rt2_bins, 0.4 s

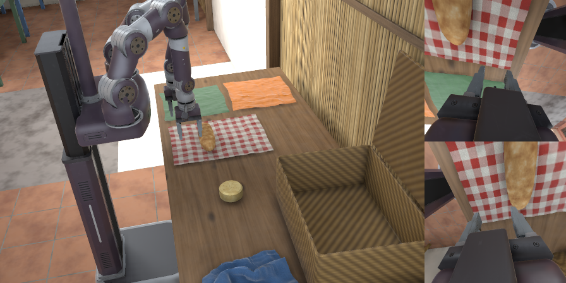R 289 -55 91, 0 0 -100, 100 -1 0, 67. L 262 152 85, -1 0 -100, -100 2 1, 45. Base. Camera 181 -1540 1011, 11 83 -54, 98 -18 -8

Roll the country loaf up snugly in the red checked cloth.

0 102 106 104 127 126 128 88 117 120 103 128 128 128 132 128 128 128
